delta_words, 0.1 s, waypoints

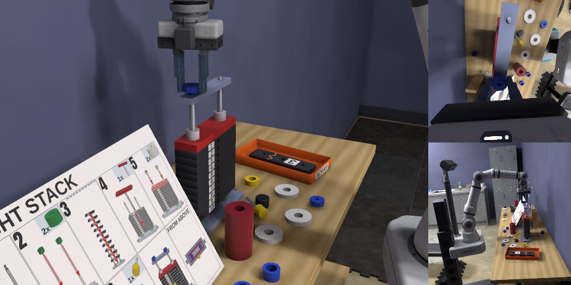R -43 245 858, 1 100 0, 97 -1 -25, 31. Camera 1378, 0 39 92, 100 0 0

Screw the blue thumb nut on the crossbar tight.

R left 2 near 2 cw 43 close 31
